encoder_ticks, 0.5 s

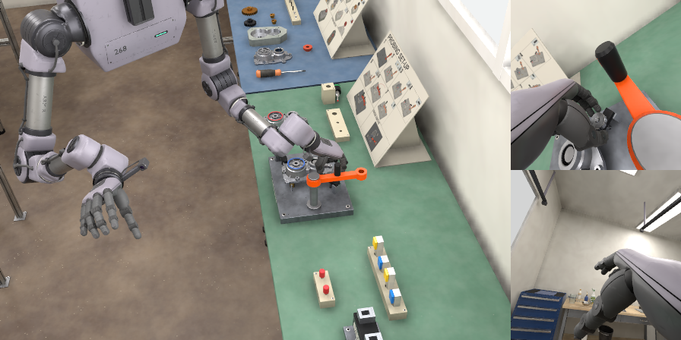R joints 2 25 129 146 50 -109, 568 -331 464, 88 -15 -44, 31 -50 80, 96, tips 15 -12 123, 26 105 124, 5 106 125, -16 106 122, -40 102 103. L joints -5 3 87 -33 -71 77, 404 383 80, 1 -1 -100, -37 -93 1, 36, tips 16 -21 124, 23 -73 126, 5 -72 125, -11 -40 66, -27 -37 59. Torso joints 681. Base. Camera 1423 -563 1333, -63 41 -66, 60 80 -7
2071,2333,3515,3710,2616,810,96,15,-12,123,26,105,124,5,106,125,-16,106,122,-40,102,103,1997,2081,3041,1675,1245,2921,36,16,-21,124,23,-73,126,5,-72,125,-11,-40,66,-27,-37,59,681,0,0,2048

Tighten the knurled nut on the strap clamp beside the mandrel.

2071,2334,3515,3711,2617,810,96,15,-12,123,26,105,124,5,106,125,-16,106,122,-40,102,103,2145,2055,2876,1660,970,3315,36,16,-21,124,23,-73,126,5,-72,125,-12,-40,66,-27,-37,59,681,0,0,2048
